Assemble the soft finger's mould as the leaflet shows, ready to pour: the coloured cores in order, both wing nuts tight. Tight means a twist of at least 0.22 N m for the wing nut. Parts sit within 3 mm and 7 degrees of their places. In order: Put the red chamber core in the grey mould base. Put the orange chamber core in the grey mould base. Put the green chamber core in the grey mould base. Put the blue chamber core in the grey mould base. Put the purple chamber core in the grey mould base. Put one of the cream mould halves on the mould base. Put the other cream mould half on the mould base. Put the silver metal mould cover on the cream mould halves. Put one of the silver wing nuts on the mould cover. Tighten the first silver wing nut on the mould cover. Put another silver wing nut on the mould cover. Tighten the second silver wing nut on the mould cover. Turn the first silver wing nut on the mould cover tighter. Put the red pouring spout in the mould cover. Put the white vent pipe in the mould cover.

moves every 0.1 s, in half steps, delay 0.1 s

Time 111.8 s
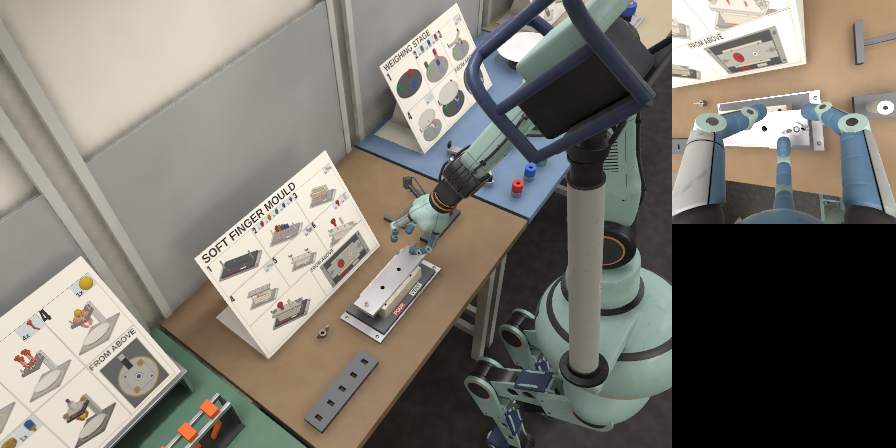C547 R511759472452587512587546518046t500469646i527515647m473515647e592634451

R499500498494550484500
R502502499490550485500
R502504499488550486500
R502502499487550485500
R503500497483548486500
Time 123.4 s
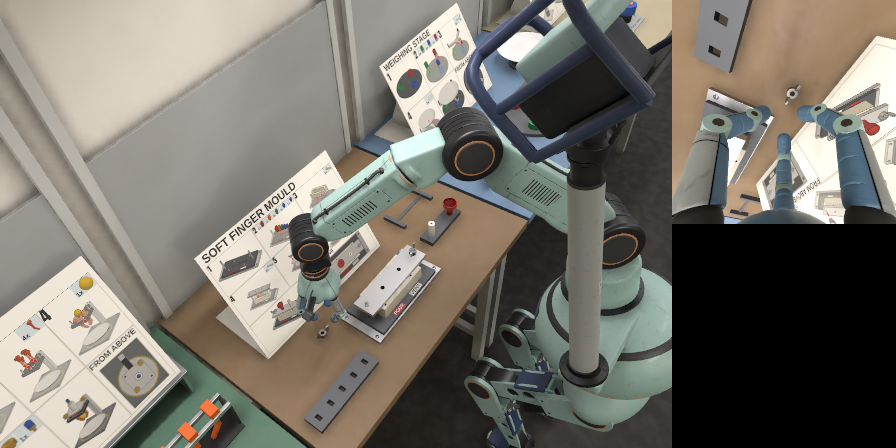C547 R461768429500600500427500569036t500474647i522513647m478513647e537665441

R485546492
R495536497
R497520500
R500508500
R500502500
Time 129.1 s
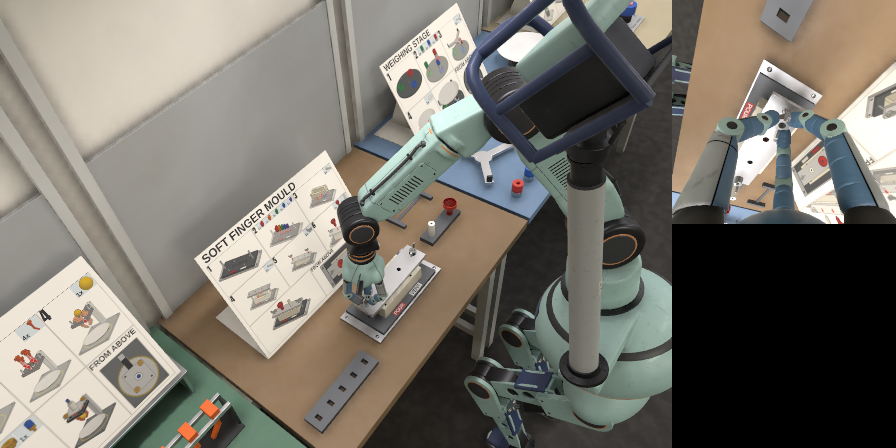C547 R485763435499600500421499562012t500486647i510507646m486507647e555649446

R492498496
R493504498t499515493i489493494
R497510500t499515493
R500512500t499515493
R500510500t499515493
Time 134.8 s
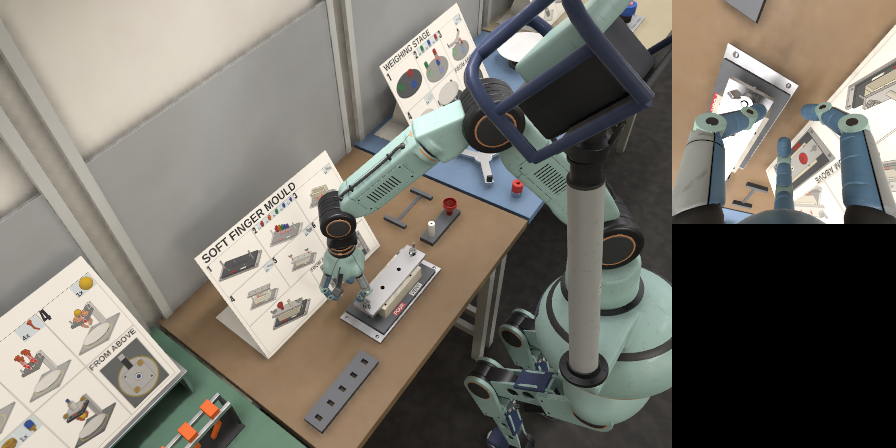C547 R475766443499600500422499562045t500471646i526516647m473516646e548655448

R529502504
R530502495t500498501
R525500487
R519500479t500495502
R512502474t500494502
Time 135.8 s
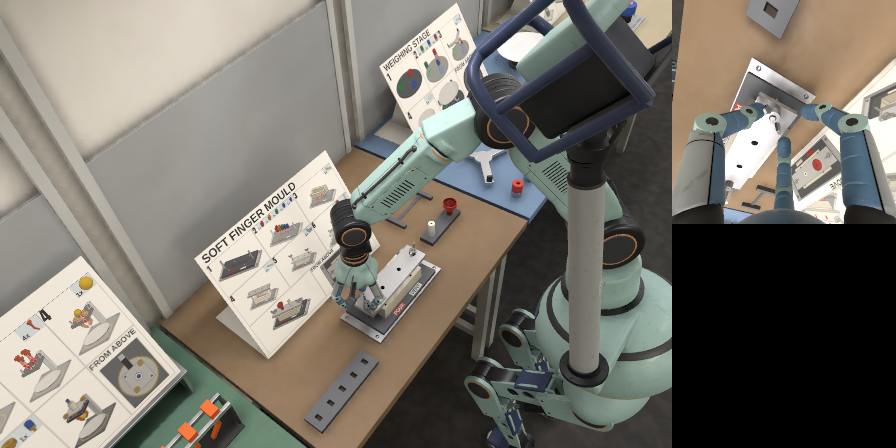C547 R481766436500600500421500562048t500466647i526516647m473516646e551652446

R473500502
R473500512t500502500
R477500519t500504499
R485500526t500506499
R498502528t500507498
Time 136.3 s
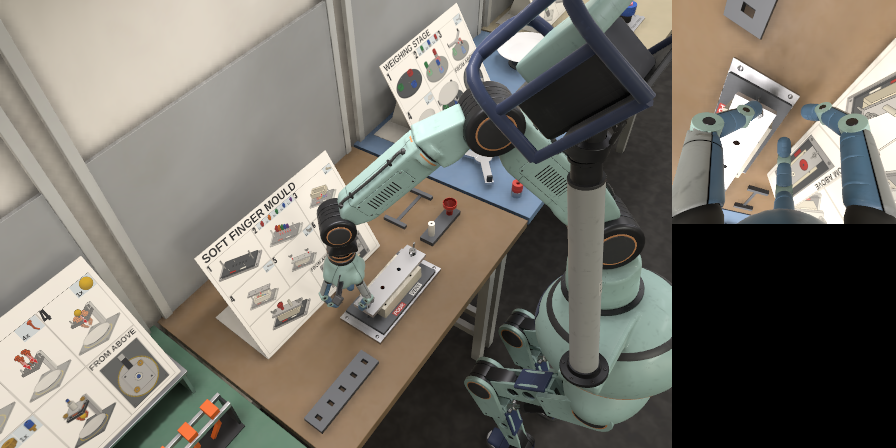C547 R474766438499600500421500562050t500463648i526516647m473516646e547655446

R506502529t500508498
R518502527
R525500521
R529500510
R531502500
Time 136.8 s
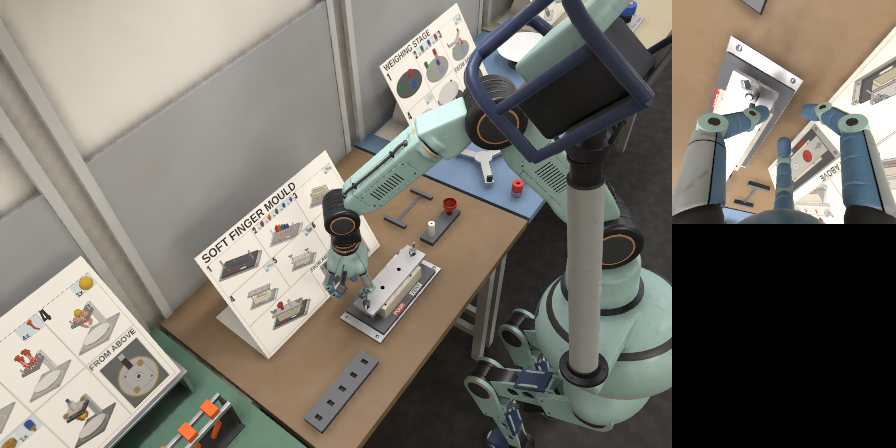C547 R477766444499600500422499562044t500473645i526516647m473516646e549654449

R528502490t500497501
R521500482t500496502
R515500474t500494502
R507502471t500494502
R495502473t500494501
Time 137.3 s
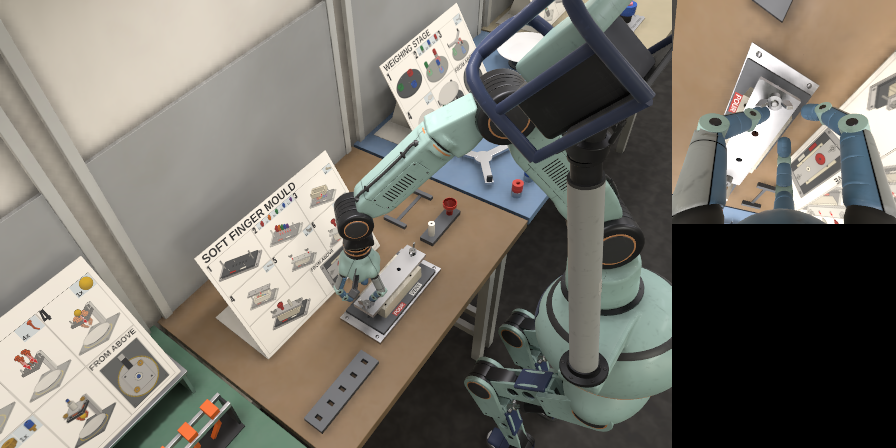C547 R483766440499600500421499562044t500472646i526516647m473516646e553651448

R487500475t500495501
R479500484t500496501
R474500491
R478500495
R484500500t500502499
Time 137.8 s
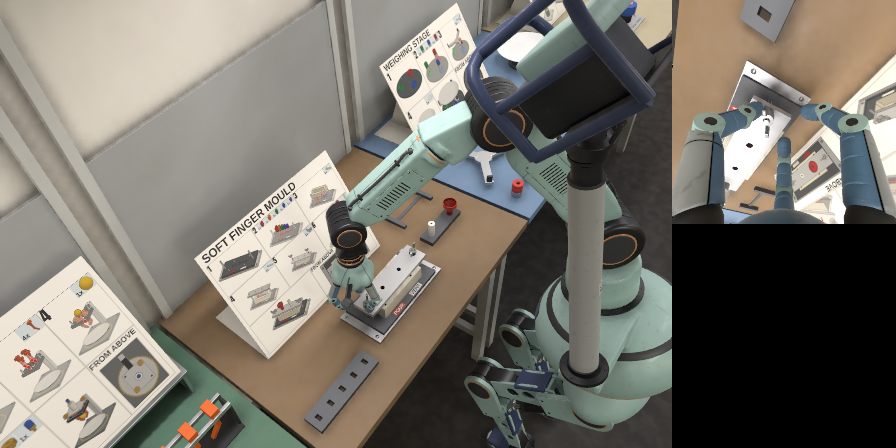C547 R479766435500600500421500562049t500465648i526516647m473516646e550653446

R488500505t500503499
R487500506t500504499
R488500507t500505499
R491500508t500506498
R492500509t500507498
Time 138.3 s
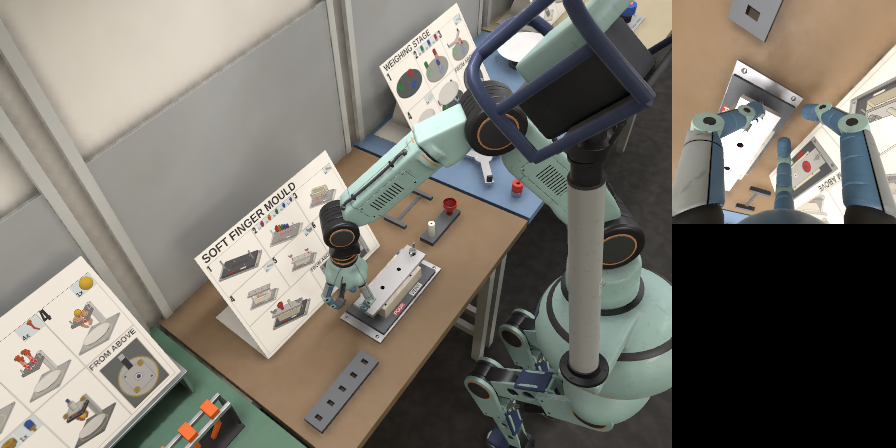C547 R476766437500600500421500562049t500464648i526516647m473516646e548654446

R492500512t500508498
R493500514
R496500514t500509498
R496500511
Rt500510498
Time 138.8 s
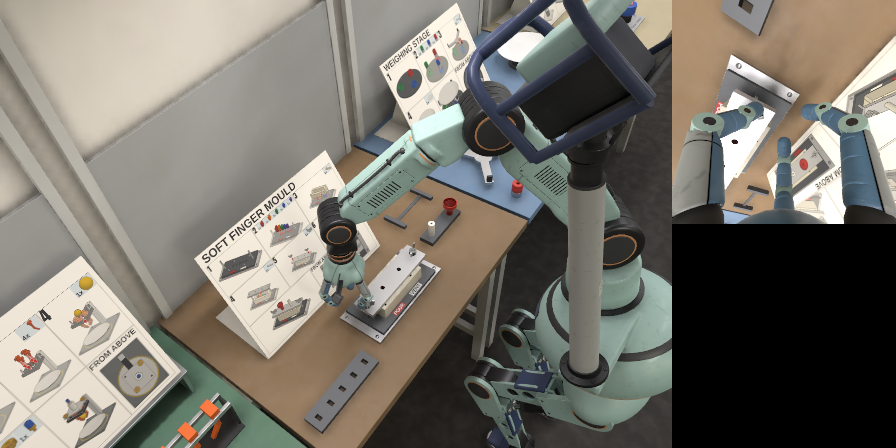C547 R475766439499600500422500562049t500465647i526516647m473516646e547655446

Rt500511497
Rt500512497
Rt500513497
hold
Rt500512496
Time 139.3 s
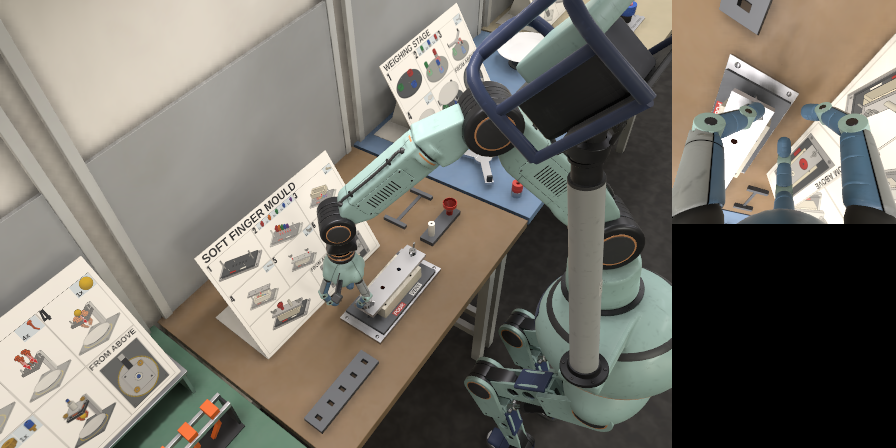C547 R474766439499600500422500562047t500467647i526516647m473516646e547655447

Rt500511496
R499500508
R500500513t500510497
R502498514
hold
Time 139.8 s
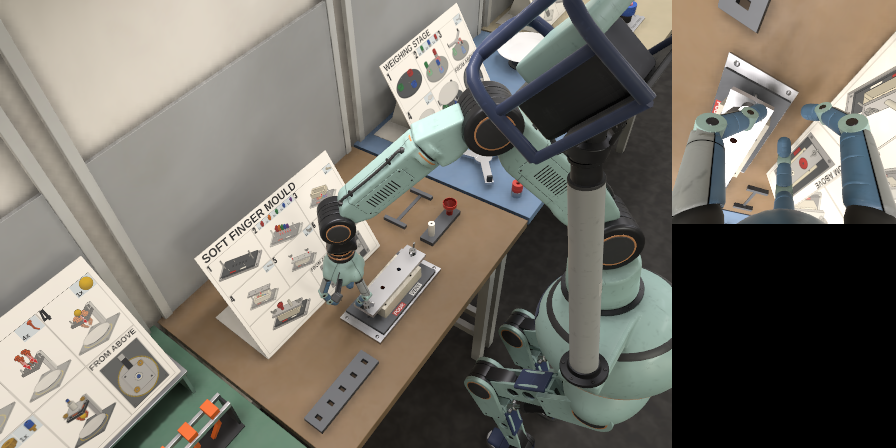C547 R474766440499600500422500562046t500469646i526516647m473516646e547655447

hold
hold
R502500493
R502498480
R505488481
R511478488t500495501
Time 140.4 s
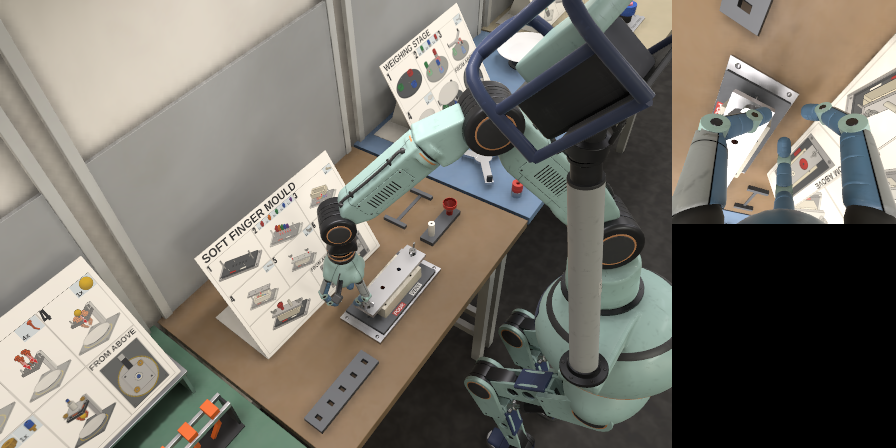C547 R475766438499600500422499562040t500477644i526516647m473516646e547655446

R533474490t500492503
R550476492t500492503
R540486495
Rt500497500
R500500500
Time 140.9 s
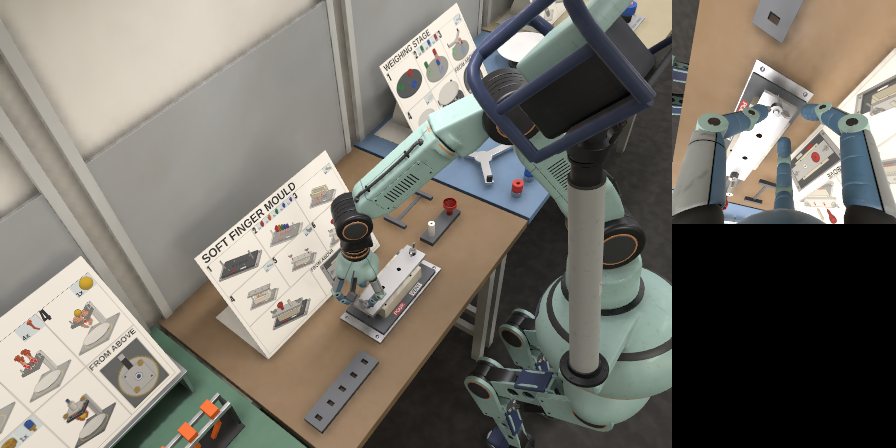C547 R483761435499600500421499562045t500470647i526516647m473516646e555649446

Rt500499500
hold
hold
R515500521
R533500543500498500500
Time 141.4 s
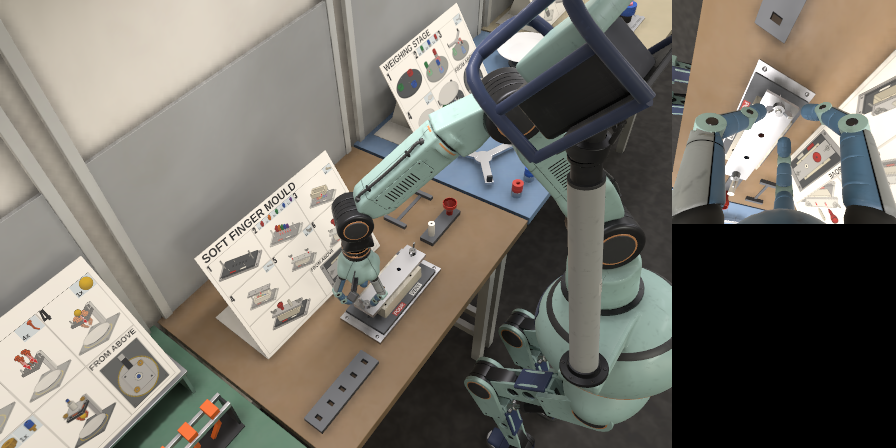C547 R483761436499600500421499562046t500469647i526516647m473516646e555649446

R549498561500496500500
R558500572500496500500
R560500578500496500500
R561500579502496499500
R560500578502496499500
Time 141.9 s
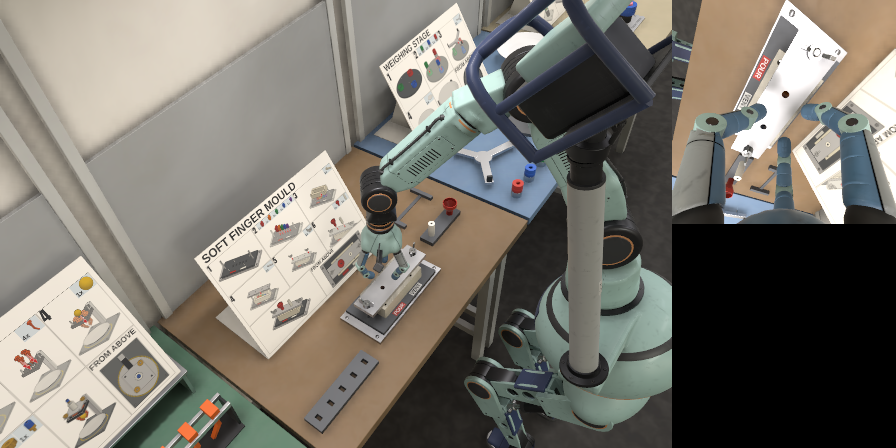C547 R497760454499600499419499559046t500469647i526516647m473516646e565644452

R557500574502496499500
R550506562502496499500
R537516547502496499500
R522526529
R507526512
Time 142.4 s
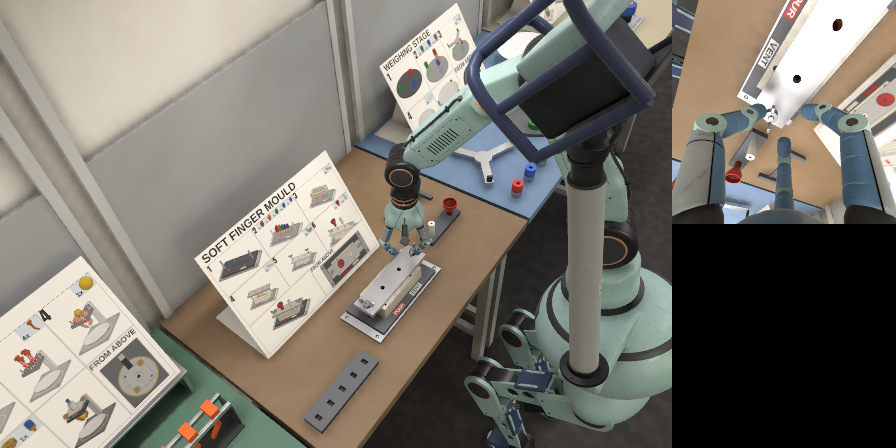C547 R511763471499600500417499556046t500469647i526516647m473516646e573640456

R501518502
R500508500
hold
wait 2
R494504500
R489506499
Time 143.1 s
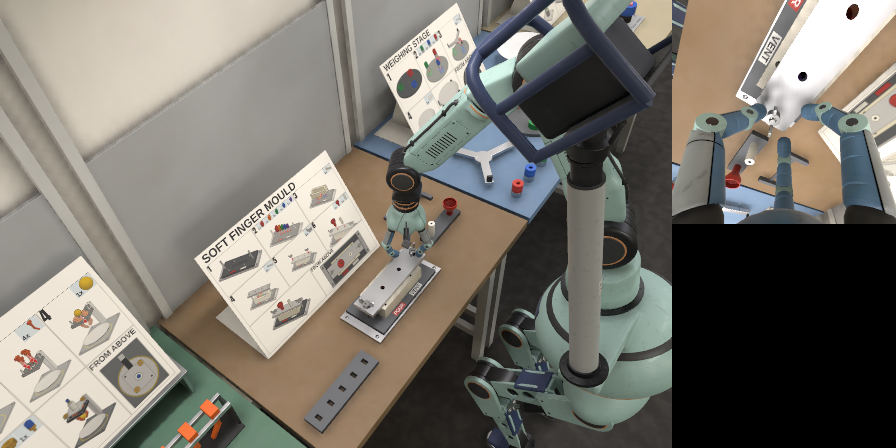C547 R511766472499600500417500556046t500469647i526516647m473516646e571642457

R486504499
R486502499
R487500500
R484500503
R484500506t500503499
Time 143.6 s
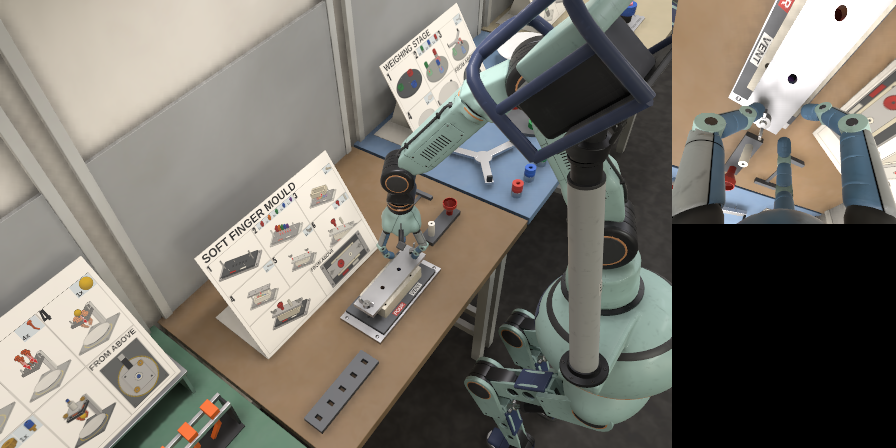C547 R508767472500600500417500556048t500466647i526516647m473516646e569643458

R487500506t500505499
R486500509
R488500510t500507498
R490500513t500508498
R492500515t500510498
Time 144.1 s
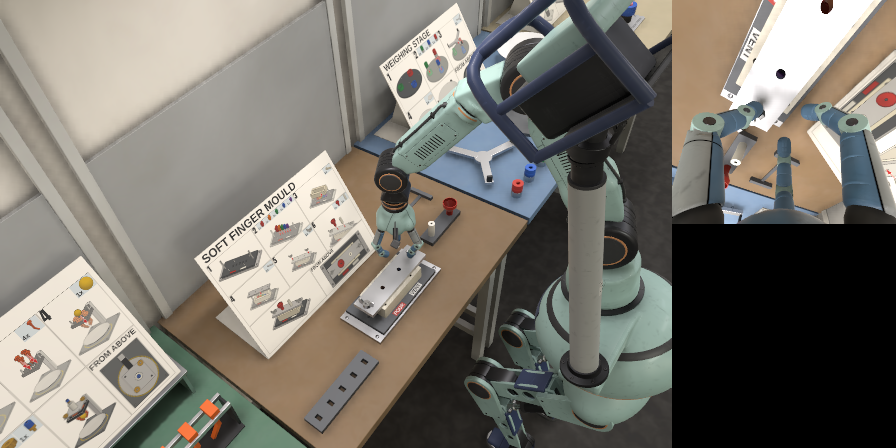C547 R505767473500600500417500556049t500464648i526516647m473516646e566644458

R493500514
Rt500512497
Rt500514497
Rt500515496
Rt500515496
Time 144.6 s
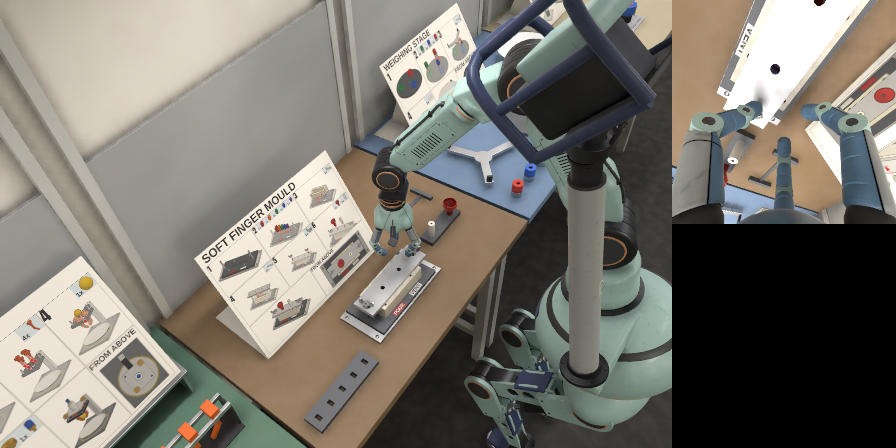C547 R504767474500600500418500557049t500464648i526516647m473516646e566645459

Rt500515496
hold
Rt500515495
R500500503
R507500489t500515495
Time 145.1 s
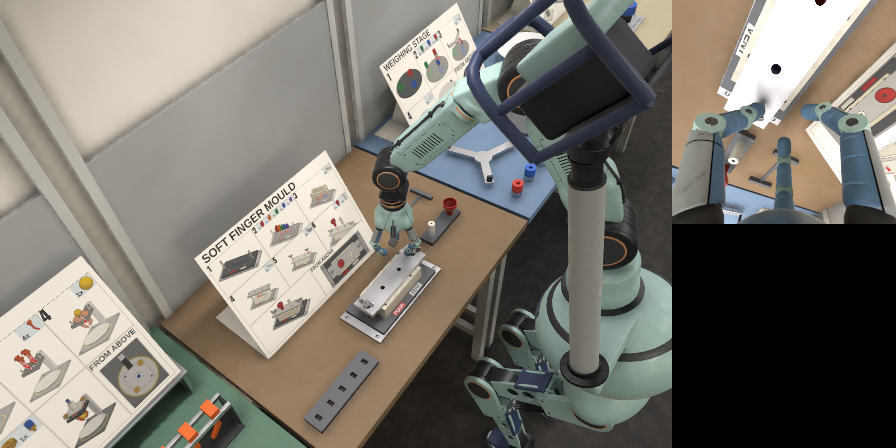C547 R504767474500600500418500557047t500467647i526516647m473516646e566645459

R509494482
R510484487
R516476494t500503499
R536474499t500496502
R544478500t500490503
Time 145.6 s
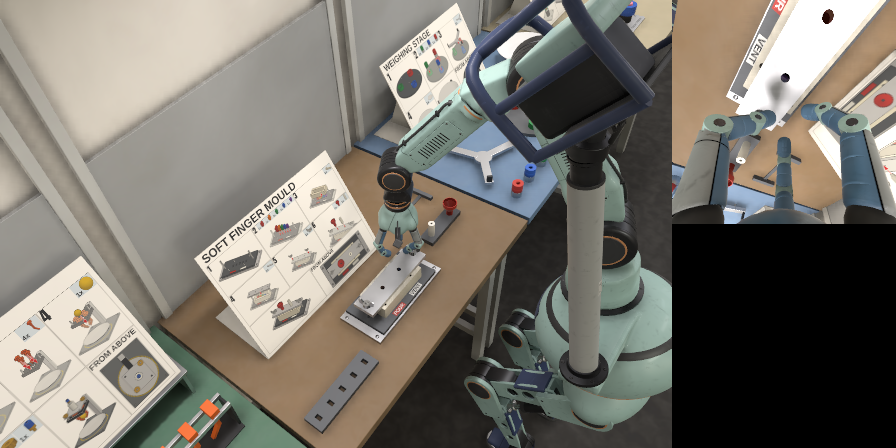C547 R507764471499600500417499556038t500481643i526516647m473516646e570642457

R528488500t500489503
Rt500492502
hold
hold
hold
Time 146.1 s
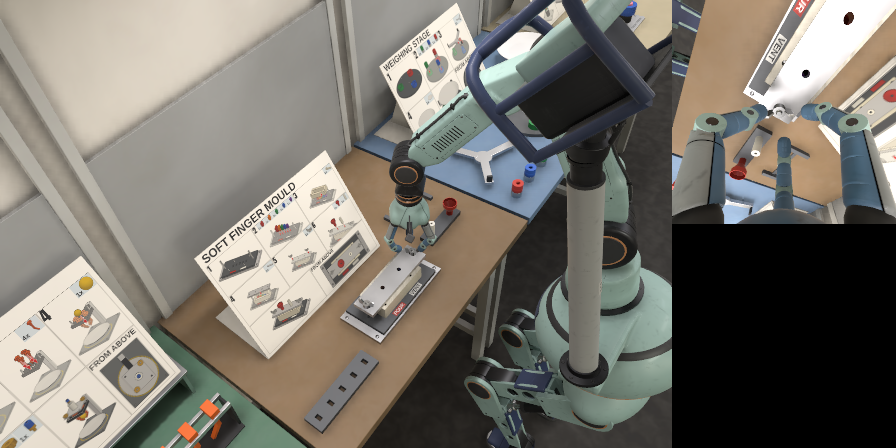C547 R513761471499600500417499556046t500470646i526516647m473516646e576639456

R507502512491516502500t500495500i505503500m496502500
R515504524483532504500
R519504531477542504500i504502500m496502500
R521504534475548505500t500498500
R524504538475550505500
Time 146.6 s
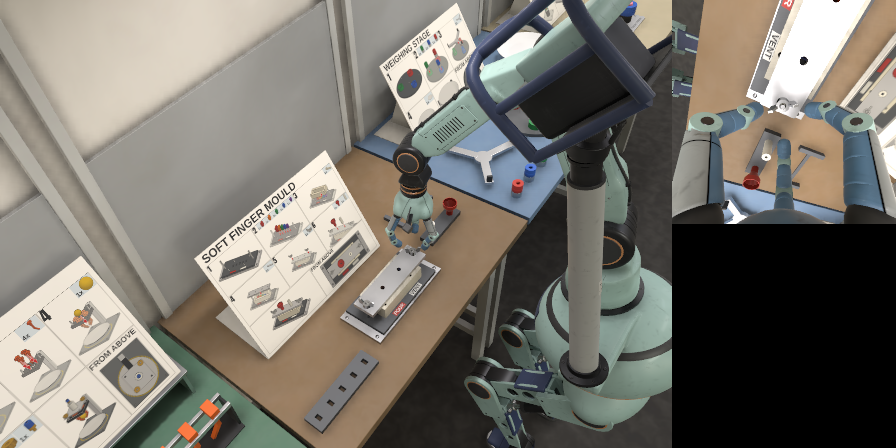C547 R516762475496599489430505572055t500465646i531518647m470518646e577640458

R525504536474550506500
R524504535474550506500
R524504538473550505500
R524504538473550505500
R525506536475550505500
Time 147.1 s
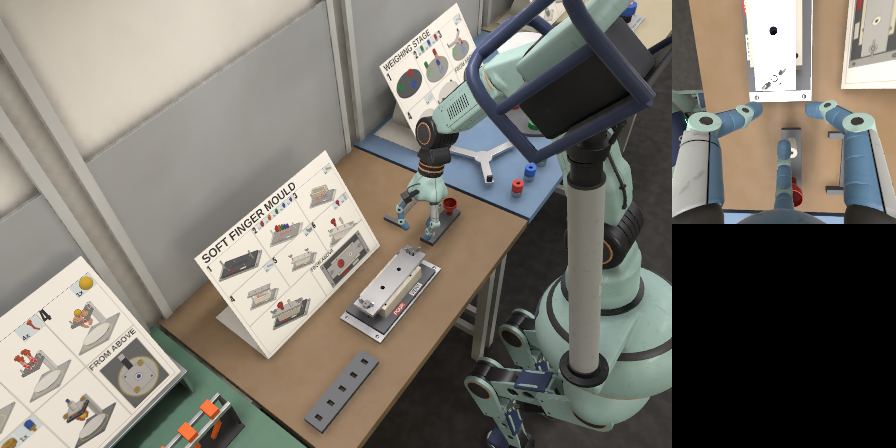C547 R522763485481593470470524592056t500464646i531518647m469518646e578641464

R527506535475550505500
R524506535475548505500
R524506535475548505500
R526506533474550506500
R526504533474550506500
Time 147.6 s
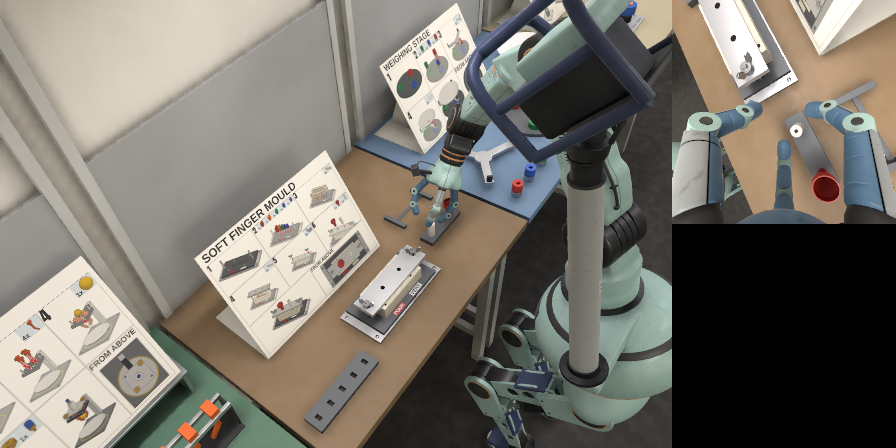C547 R528764494460583462513546588056t500464646i531518647m469518646e580643472

R525506536473550505500
R529508541473550505500
R532508544475550505500
R532508544475550505500
R529510538475550505500
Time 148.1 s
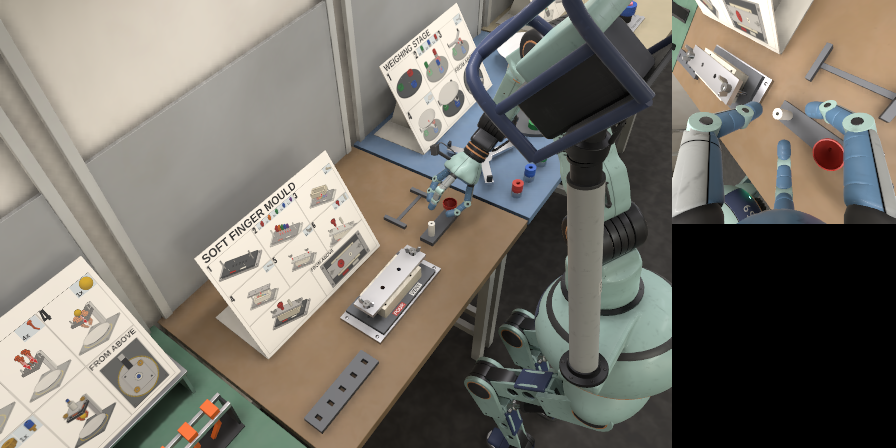C547 R535765505438571467546567558056t500464646i531518647m469518646e583646481

R523510530474550506500
R518510521475546505500
R512510514481536503500
R506512508488526502500
R503508503494514502500
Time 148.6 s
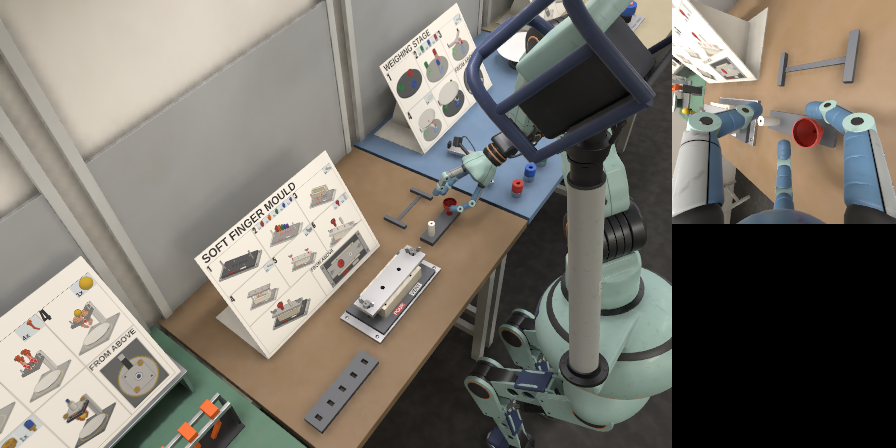C547 R540767513424562482560578518056t500464646i531518647m469518646e587649488

R501502502497506500500
hold
R500500500500500500500
hold
hold
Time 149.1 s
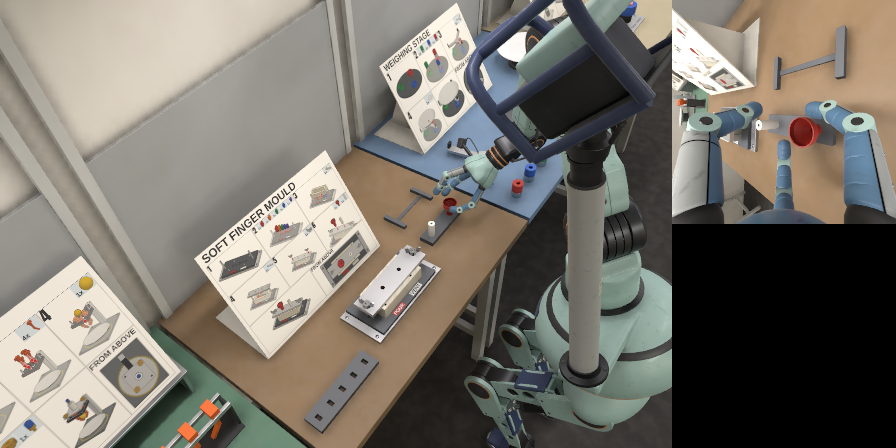C547 R541768514422561485560579511056t500464646i531518647m469518646e587649489

R504508499
R509516498
R507518499
R503516500
hold
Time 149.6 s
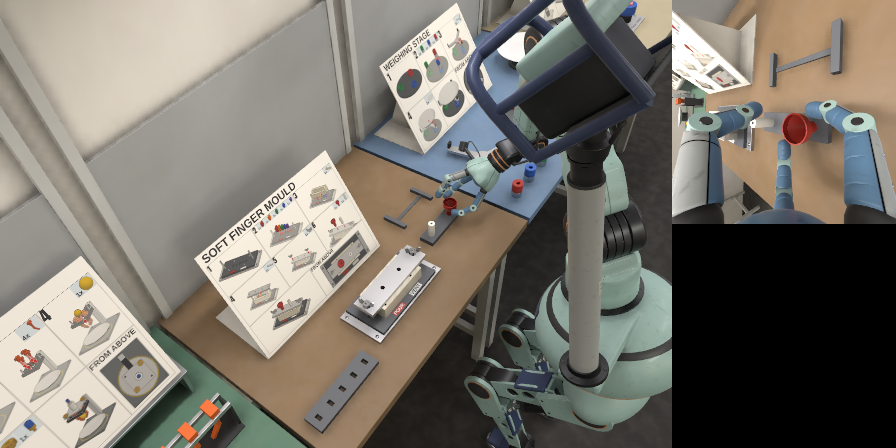C547 R542771514422561485560579511056t500464646i531518647m469518646e587651492

hold
R500500500
hold
Rt500504500i496497500m504498500
hold
Rt500504500i496497500m504498500
Rt500504500i495498500m504497500
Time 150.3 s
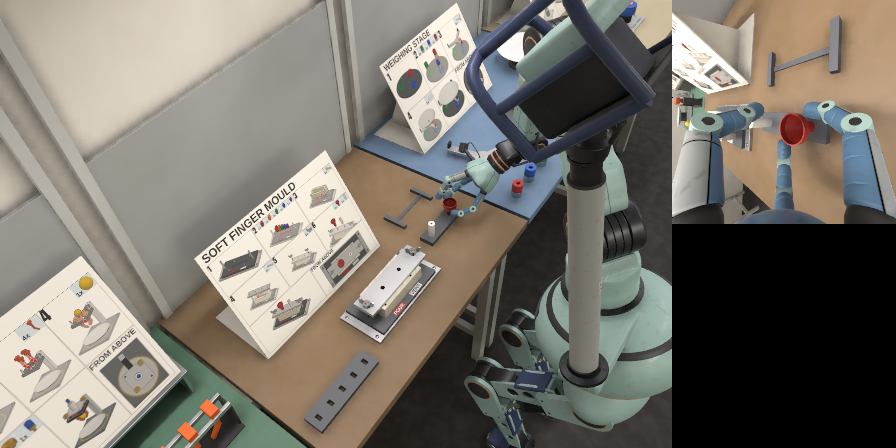C547 R542772514422561485560579511051t500467646i529516647m471517646e587652493

Rt500504500i496498500m504497500
Rt500504500
Ri496498499m503498499
Rt500501499i496498498
Rt500502499i494497498m505498498
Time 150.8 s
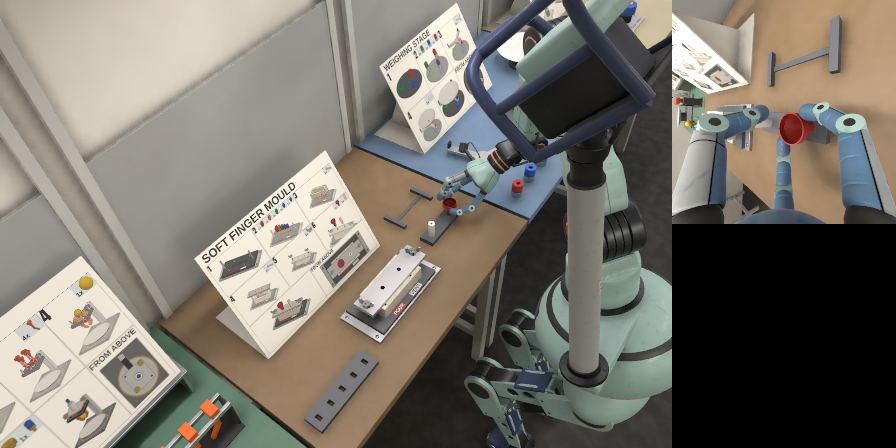C547 R542772514422561485560579511041t500472646i525514647m474514647e587652493

Rm505498499
hold
hold
hold
hold
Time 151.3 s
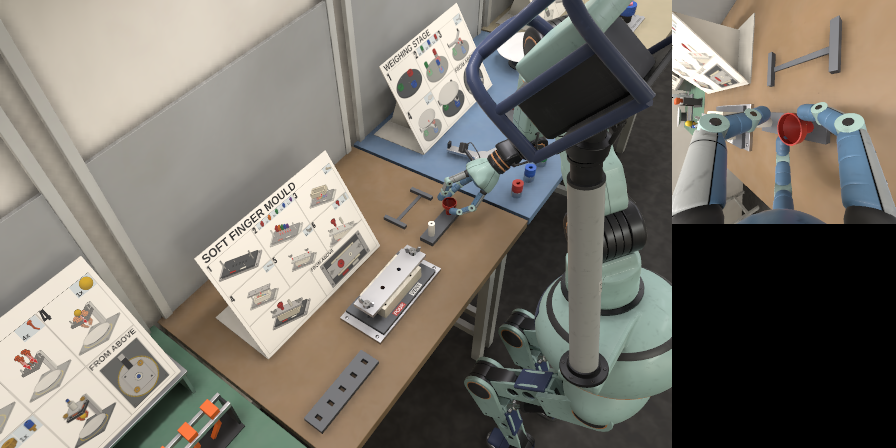C547 R542772514422561485560579511038t500474645i524512646m475513647e587652493

R500498500
R500490500
R497480497
R480472488500496500500
R458470478500490500500
R435474466500488500500
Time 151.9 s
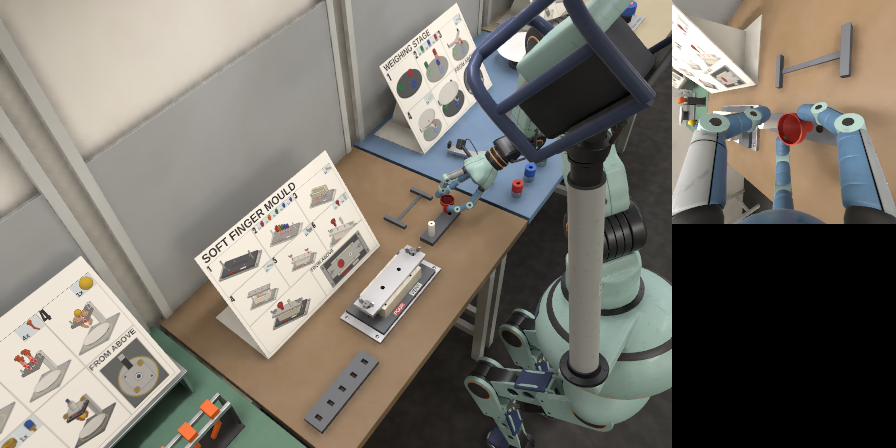C547 R539767512423561484560579513038t500474645i524512646m475513647e587649489

R421480456500488500500
R415482452498486501500
R412482451500484503500
R413484450501486502500
R417484447500486500500
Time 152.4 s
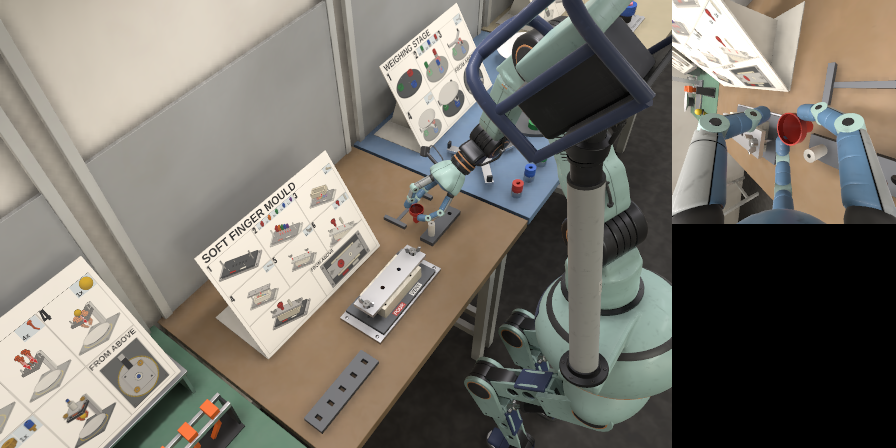C547 R516762499426561474558579521038t500474645i524512646m475513647e579646479

R420482442498486501500
R424482438498484501500
R433482426498482501500
R444482421501482502500
R461482413501482502500
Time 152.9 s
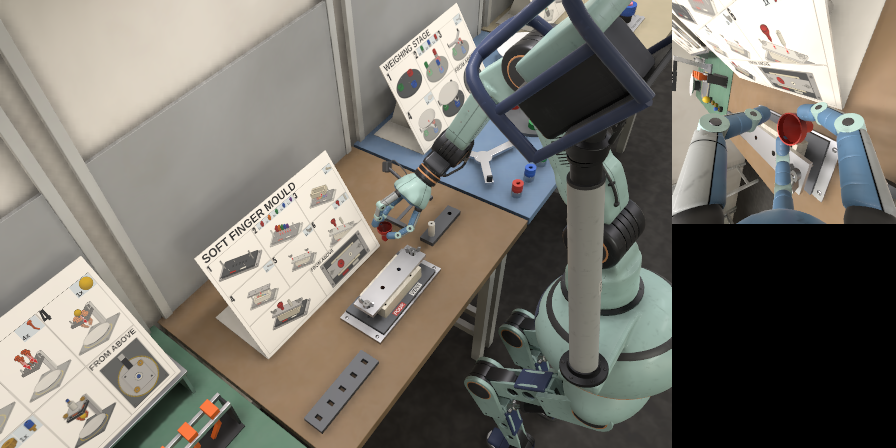C547 R496757481431561462554579529038t500474645i524512646m475513647e573645472

R478484406498480501500
R494486406498482501500
R502488409500484500500
R507490421500488500500
R507496434498490501500
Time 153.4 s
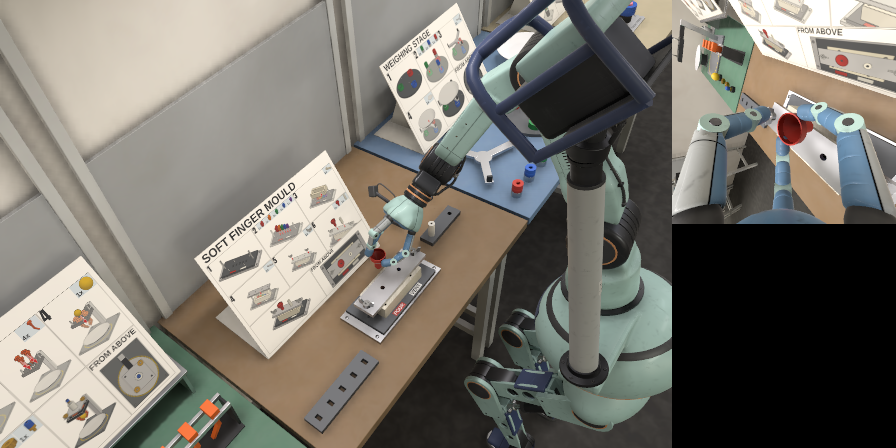C547 R493754456437562452549579538038t500474645i524512646m475513647e573642463

R505506454498492501500
R502512472500494500500
R501510486
hold
hold
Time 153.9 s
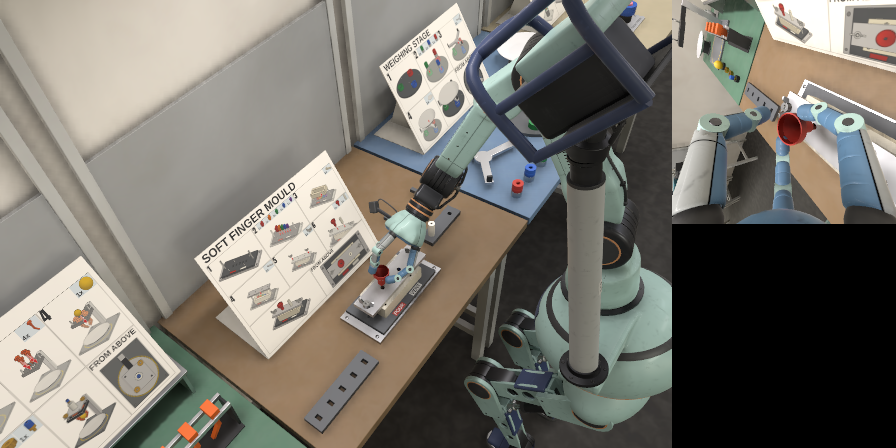C547 R494755446440561449546579540038t500474645i524512646m475513647e573642461

R500500500
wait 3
R499508498500496497500
R499514498500496494500
R499514498
R500510500
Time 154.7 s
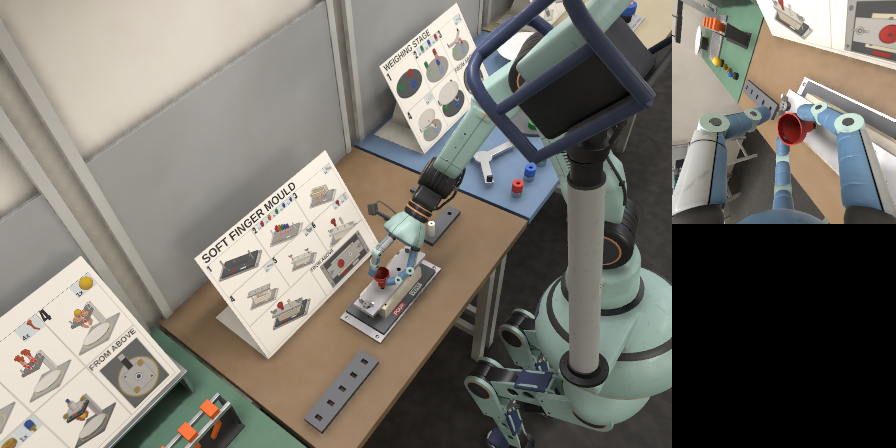C547 R494757446442563448547578541038t500474645i524512646m475513647e572642461

R500510500
R500510500
hold
R500502500
hold
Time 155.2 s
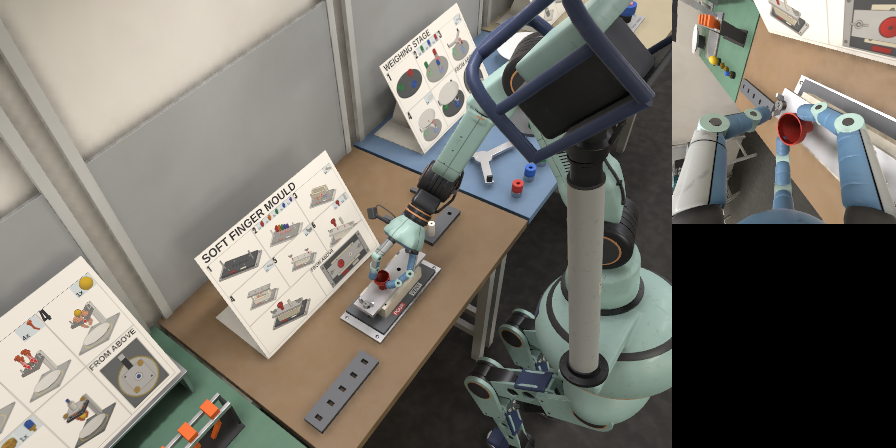C547 R494759446442563448548578541038t500474645i524512646m475513647e570644462

hold
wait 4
R500504500
R500506500
Rt500498500i498501499m503501499
R500502500t500494501i503504500m498503500
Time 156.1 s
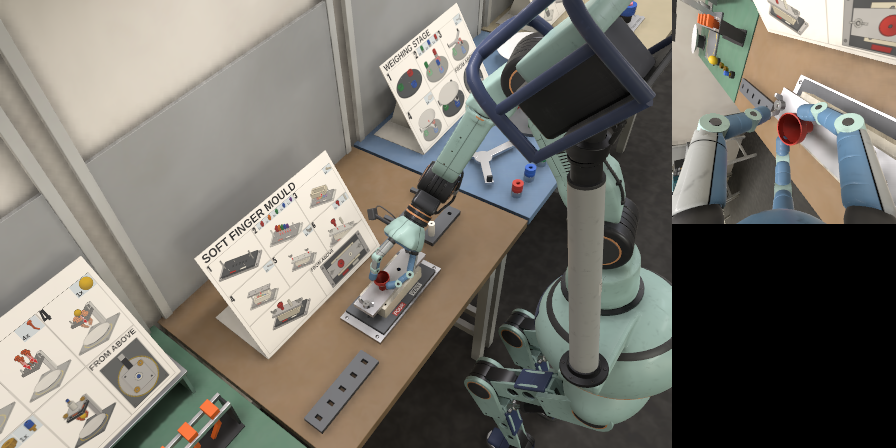C547 R494760446442563448548578541038t500474645i524512646m475512647e569644463

Rt500492501i506506500m495505500
Rt500493501i506506501m495505500
hold
Ri502501500
hold
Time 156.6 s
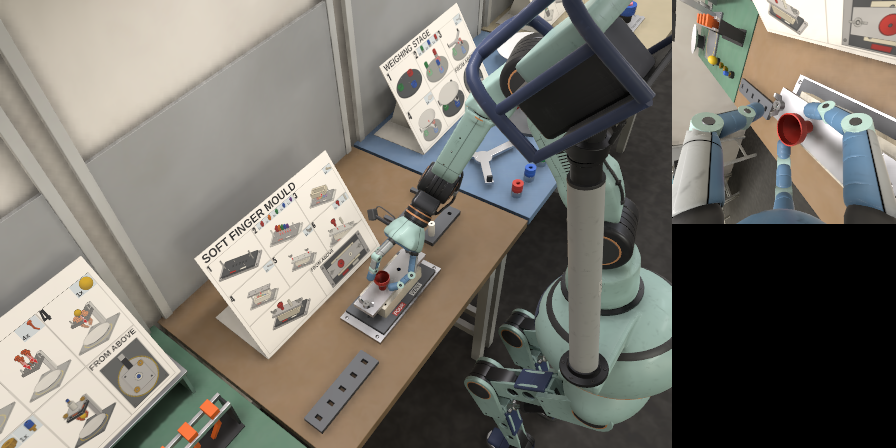C547 R494760446442563448548578541054t500465646i530518647m470517646e569644463

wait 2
R509486514
R520474530500502500500t500506500i495497500m505497500
R537478550498506501500t500501500i499499500m501499500
R549490568498508501500t500503499i496497499m504497499
R556502576500508500500t500505500i496498500m504498500
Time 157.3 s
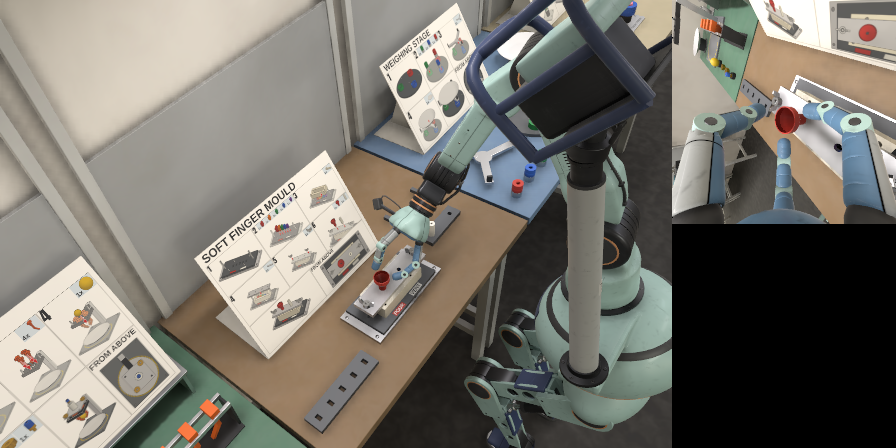C547 R498756452440562449548578540049t500468647i528516646m472516646e574642463

R556506579500506500500t500504500
R557508580500506500500t500504501i497498501m503498501
R557508580500508500500t500504500i497498500m504498500
R557508580500508500500t500501500m502499500
R556508579500508500500t500504499i495497499m505497499
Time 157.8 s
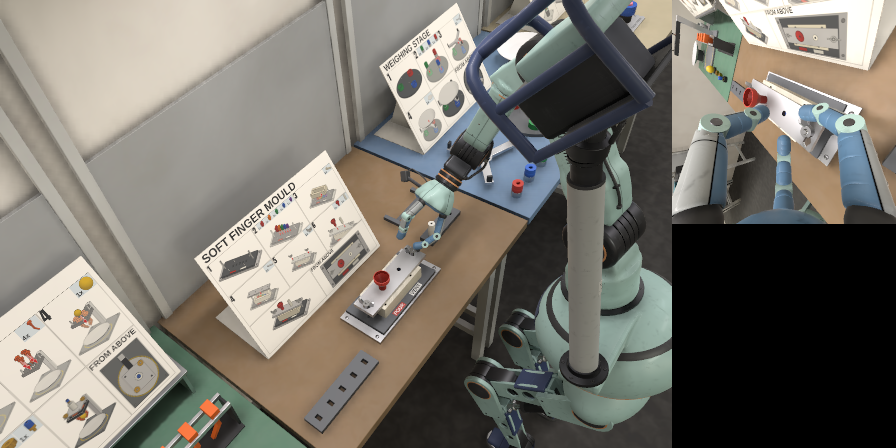C547 R514757474436562454550579536039t500473647i524514647m476514647e578642469

R553514576501508502500t500502499i498499499m502499499
R548522569501508502500t500504499i497498499m504498499
R538534554502506499500t500499501i501501501m499500501
R527540538502504499500t500499501i501501501
R515538521
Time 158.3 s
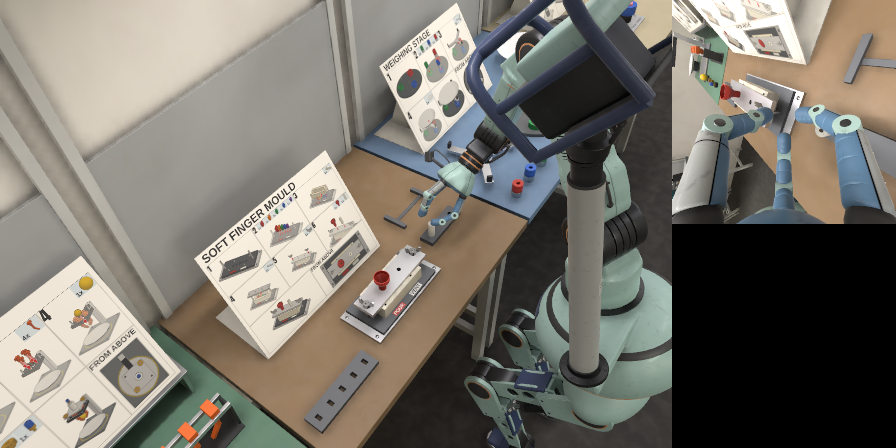C547 R527762493433561458552579532030t500477646i520511646m480512646e580646481

R506532510
R500520503
hold
R500502500
hold
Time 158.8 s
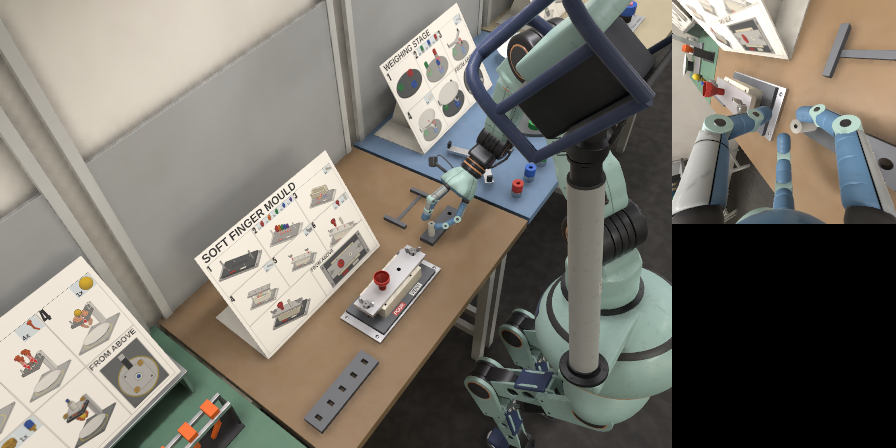C547 R529769496432561459552579532033t500476647i521512646m479512647e579651487

hold
hold
R500512500
R500522500
R500524500
R500520500
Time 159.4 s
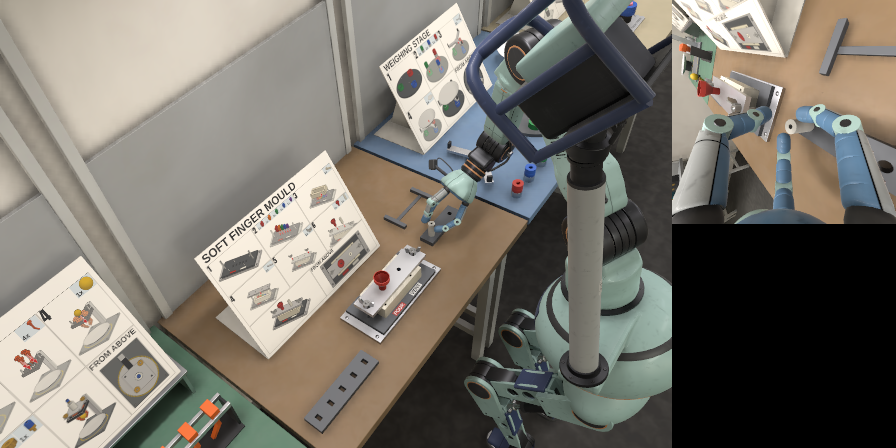C547 R529772496432561459552579532033t500476647i521512646m478512647e578652489

R501512502
hold
R500500500
hold
Rt500505500i496498500m505497500
hold
